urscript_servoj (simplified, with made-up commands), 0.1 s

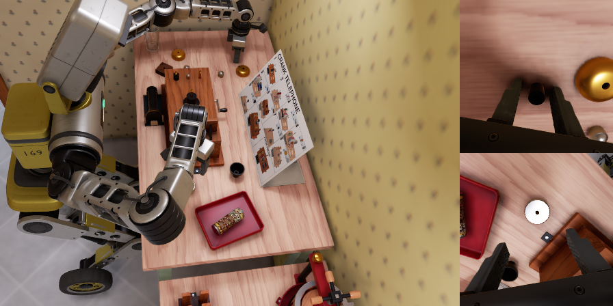R joints 129 38 -111 121 -61 79 23, 337 -122 881, 0 1 -100, -78 62 1, 75. L joints 95 40 -112 39 107 -82 -18, 573 438 754, 0 0 -100, -24 -97 0, 37. Torso joints 231. Base. Camera 260 -723 1844, 17 54 -83, 98 -15 10
right: servoj([2.2545, 0.6707, -1.9447, 2.1184, -1.0723, 1.3759, 0.3988])
right: rq_move(82)
left: servoj([1.6601, 0.7043, -1.9522, 0.6735, 1.8723, -1.4245, -0.3086])
left: rq_move(168)
set_torso([0.231])
set_base([0.000, 0.000, 0.0000])

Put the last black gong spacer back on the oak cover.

left: rq_move(254)
set_base([0.000, 0.000, -0.0001])
